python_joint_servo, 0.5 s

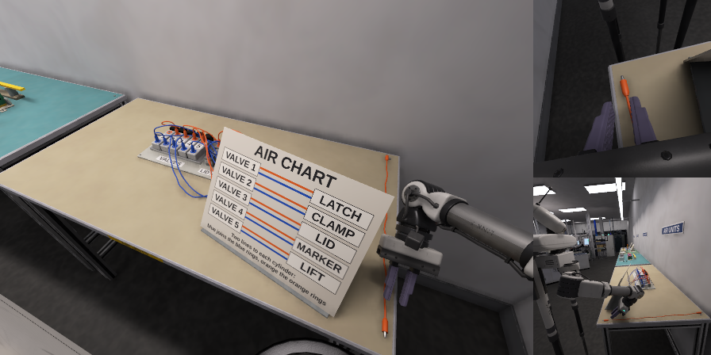R joints 66 103 -111 106 -57 106 -146, 539 -146 50, -73 -1 -68, -1 100 -1, 21. Torso joints 656. Base. Camera 246 33 592, 67 29 -69, 39 -92 0
arm.servo_j([1.157, 1.790, -1.940, 1.852, -0.996, 1.846, -2.550])
arm.gripper.move(0.021)
torso.move(0.656)
base.move(0.000, 0.000, 0.000)

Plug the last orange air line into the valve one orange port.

arm.servo_j([1.122, 1.789, -1.985, 1.830, -0.962, 1.853, -2.555])
